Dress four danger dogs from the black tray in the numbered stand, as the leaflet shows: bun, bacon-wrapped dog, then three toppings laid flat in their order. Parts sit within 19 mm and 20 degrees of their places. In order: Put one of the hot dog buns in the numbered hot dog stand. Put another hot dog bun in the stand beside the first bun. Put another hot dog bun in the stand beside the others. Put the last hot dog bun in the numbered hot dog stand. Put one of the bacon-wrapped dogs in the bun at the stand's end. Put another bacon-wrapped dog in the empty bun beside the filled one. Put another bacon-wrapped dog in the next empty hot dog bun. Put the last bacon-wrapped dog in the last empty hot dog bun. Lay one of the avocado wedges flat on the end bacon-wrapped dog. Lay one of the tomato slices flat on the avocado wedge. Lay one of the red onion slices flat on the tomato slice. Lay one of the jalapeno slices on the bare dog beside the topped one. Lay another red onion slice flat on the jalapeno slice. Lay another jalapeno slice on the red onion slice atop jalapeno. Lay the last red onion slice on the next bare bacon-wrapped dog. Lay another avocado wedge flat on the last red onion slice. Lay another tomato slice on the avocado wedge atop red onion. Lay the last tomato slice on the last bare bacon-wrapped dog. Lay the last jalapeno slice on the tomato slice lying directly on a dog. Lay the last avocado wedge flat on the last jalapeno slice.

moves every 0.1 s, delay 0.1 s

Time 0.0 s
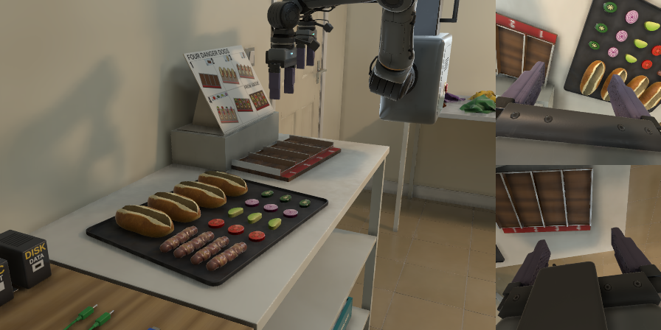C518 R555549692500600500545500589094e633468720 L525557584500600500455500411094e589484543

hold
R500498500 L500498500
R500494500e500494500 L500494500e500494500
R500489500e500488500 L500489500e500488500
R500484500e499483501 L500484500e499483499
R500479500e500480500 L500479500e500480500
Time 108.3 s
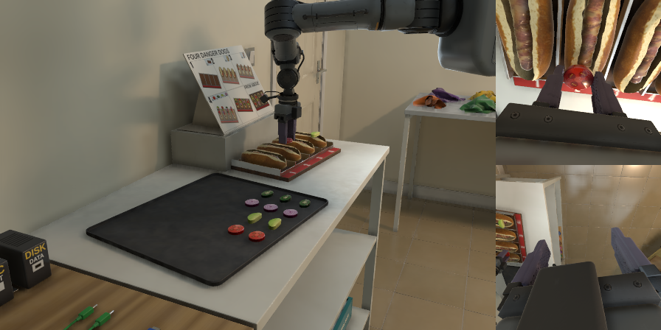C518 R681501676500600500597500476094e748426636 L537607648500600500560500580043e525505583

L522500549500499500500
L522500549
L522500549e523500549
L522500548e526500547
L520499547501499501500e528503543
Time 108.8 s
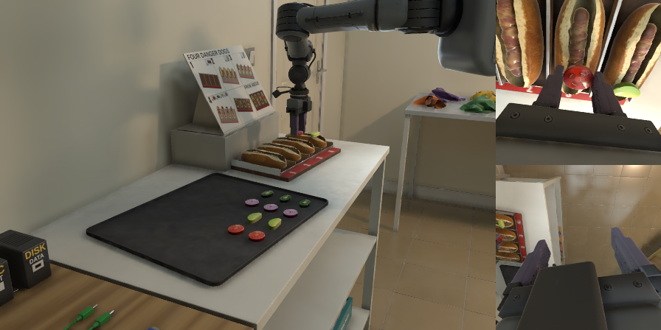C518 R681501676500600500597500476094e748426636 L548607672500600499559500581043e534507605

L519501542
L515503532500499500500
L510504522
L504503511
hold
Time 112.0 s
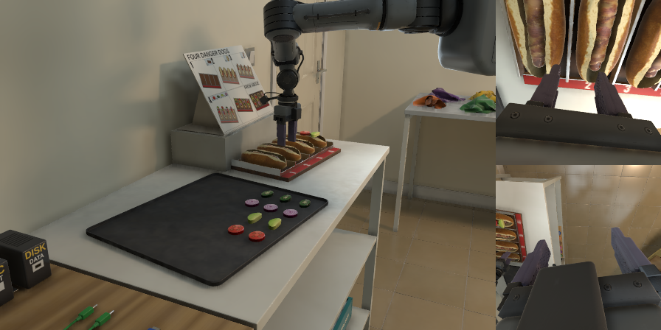C518 R681501676500600500597500476094e749426636 L532607631500600500564500577052e523504564

L479500449500502500500
L480501450500502500500
L479501450500502500500
L479500450e513496455
L479500450500502499500e515498458
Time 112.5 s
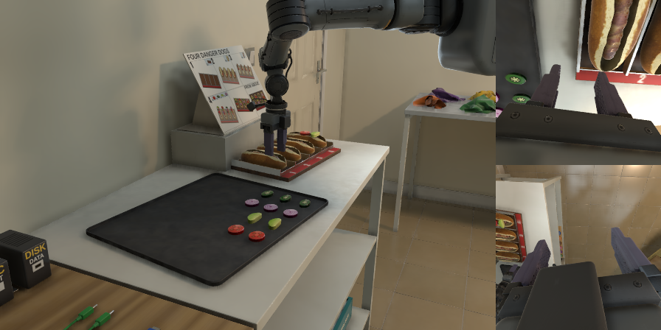C518 R681501676500600500597500476094e749427636 L520607603500600500567500575052e527501538

L480501449e516497460
L479502450500502500500e516495464
L479503449e516495468
L479503450500502500500e516493471
L480504452500502500500e515495476
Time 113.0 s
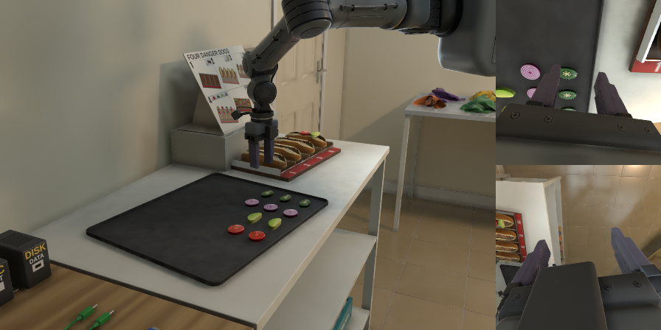C518 R681501676500600500597500476094e748427636 L510608578501600500569500573052e534499521

L482505456499502501500
L487508468499502501500
L491511481
L496508491
L499503497500500500500
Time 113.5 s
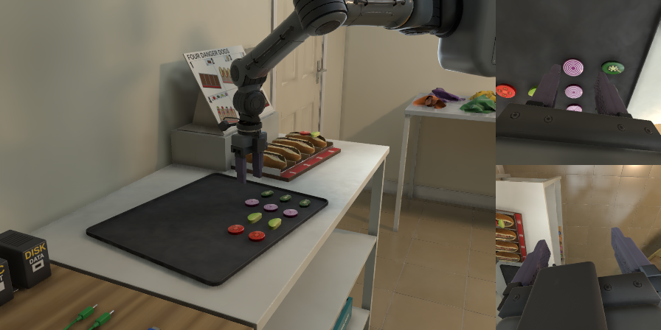C518 R681501676500600500597500476094e748427636 L501611559500600499571500570052e539497514

hold
hold
L503509498501499500500
L505519495501497500500
L506526494500496500500
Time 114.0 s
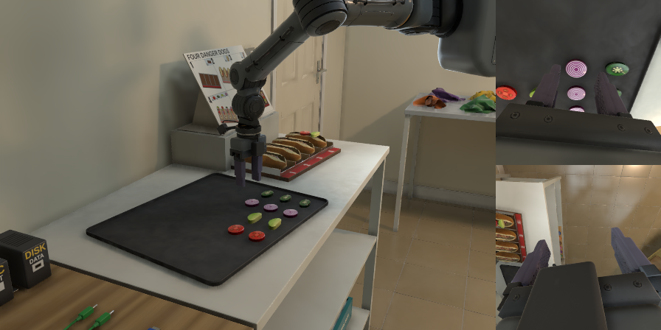C518 R681501676500600500597500476094e748427636 L501614557500600500571500570052e539497514

Re500499500 L505527495500496500497e495509507
L503524497500497500496
L502518498
L500510500
L500503500500500500497
